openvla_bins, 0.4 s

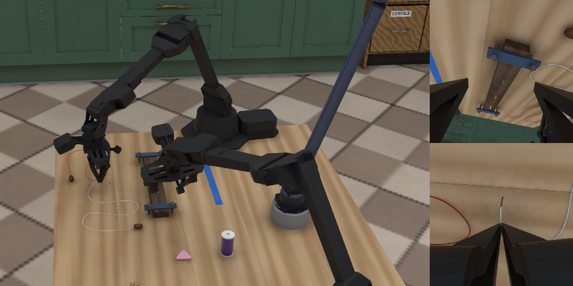R -314 97 1939, -6 87 49, 30 49 -82, 1. L -117 110 1796, -17 47 87, -93 22 -30, 66. Camera 1888, 5 -87 -49

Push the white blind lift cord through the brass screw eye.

176 114 122 128 158 141 0 128 128 128 128 128 128 255
